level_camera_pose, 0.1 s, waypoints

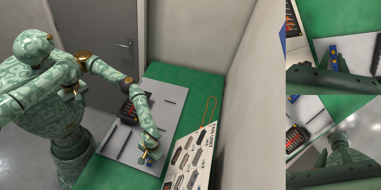R -289 625 547, 1 100 0, -68 1 -73, 40. L 29 859 414, 0 100 0, -75 0 67, 25. Camera 918, 0 71 71, 100 1 0
R428656387501600500432501427040 L507715353500600500425500567025

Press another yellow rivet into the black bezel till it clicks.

L507716353500600500425500566025
